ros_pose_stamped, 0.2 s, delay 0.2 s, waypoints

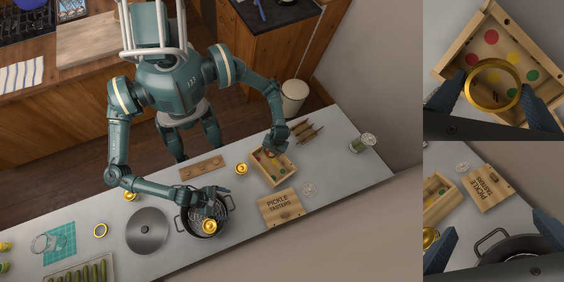R 564 27 242, 33 71 -62, 91 -42 0, 100. L 389 350 145, 1 0 -100, 74 67 0, 72. Base. Camera 670 -17 1130, -42 9 -90, 35 93 -7
right_pose: {position: {x: 0.5640, y: 0.0271, z: 0.2416}, orientation: {x: -0.759, y: -0.484, z: -0.368, w: 0.233}}
right_gripper: {position: 0.1002}
left_pose: {position: {x: 0.3891, y: 0.3501, z: 0.1452}, orientation: {x: 0.405, y: 0.914, z: 0.001, w: 0.003}}
left_gripper: {position: 0.0723}
base: {forward: 0.0000, left: 0.0000, turn_left: 0.000}

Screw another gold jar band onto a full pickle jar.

right_pose: {position: {x: 0.5638, y: 0.0275, z: 0.2418}, orientation: {x: -0.761, y: -0.481, z: -0.367, w: 0.234}}
left_pose: {position: {x: 0.3887, y: 0.3510, z: 0.1444}, orientation: {x: 0.407, y: 0.913, z: -0.001, w: 0.004}}
left_gripper: {position: 0.0598}
base: {forward: 0.0001, left: -0.0206, turn_left: 0.000}
